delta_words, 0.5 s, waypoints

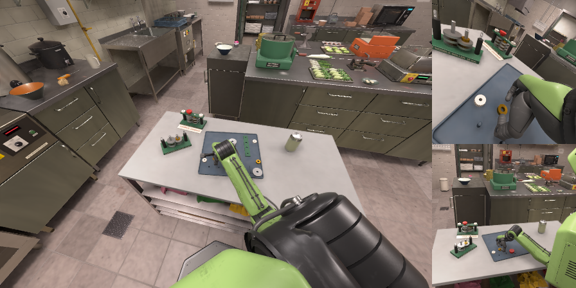R -6 620 448, -9 100 0, -5 0 100, 19, tips 17 23 106, 17 71 107, 6 44 74, -10 40 66. Head -28 49. Camera 633, 0 75 66, 100 0 0

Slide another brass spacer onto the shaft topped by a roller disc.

R left 1 down 14 near 1 tipaway 0 close 9t500506500i500491500m500500500r500500499
